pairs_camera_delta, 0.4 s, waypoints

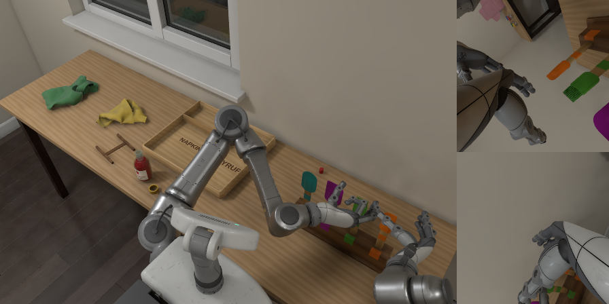R 434 158 1032, -11 -66 74, 96 12 25, 104, tips 9 -10 133, 25 112 135, 7 113 135, -11 113 131. L 362 125 1169, 63 -58 52, -77 -52 36, 83, tips 10 -1 134, 26 -101 136, 7 -101 135, -11 -43 71. Base. Camera 1285, -5 -70 -72

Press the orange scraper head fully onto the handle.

R: position x=+0 y=+0 z=+0 rotation rx=-0.1 ry=+0.1 rz=+0.0 | L: position x=-24 y=+7 z=-8 rotation rx=-0.1 ry=-0.3 rz=-0.2 thumb thumb_x=-1 thumb_y=+0 thumb_z=+0 index index_x=+0 index_y=+0 index_z=+0 middle middle_x=+0 middle_y=+0 middle_z=+0 ring ring_x=+0 ring_y=+0 ring_z=+0
